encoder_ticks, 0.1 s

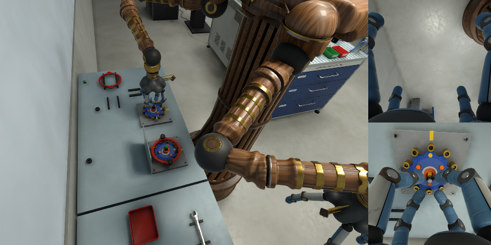R joints 49 90 -117 136 69 -72 54, 439 -165 951, 0 0 -100, 80 59 0, 34, tips 0 -27 179, 27 0 178, 0 27 178, -27 0 178. L joints 16 75 81 126 -82 -106 -20, 211 687 1111, 0 0 -100, 50 -87 0, 195, tips 0 110 179, 110 0 179, 0 -110 179, -110 0 179. Torso joints 421. Base. Camera 744 600 1763, -37 -53 -77, -87 48 9
2606,3067,715,3600,2834,1229,2667,34,0,-27,179,27,0,178,0,27,178,-27,0,178,2228,2898,2974,3487,1113,842,1818,195,0,110,179,110,0,179,0,-110,179,-110,0,179,421,0,0,2048

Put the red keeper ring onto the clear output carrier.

2606,3068,717,3601,2836,1228,2667,38,0,-28,179,29,0,179,0,29,179,-29,0,179,2228,2897,2974,3487,1113,842,1818,195,0,110,179,110,0,179,0,-110,179,-110,0,179,421,0,0,2048
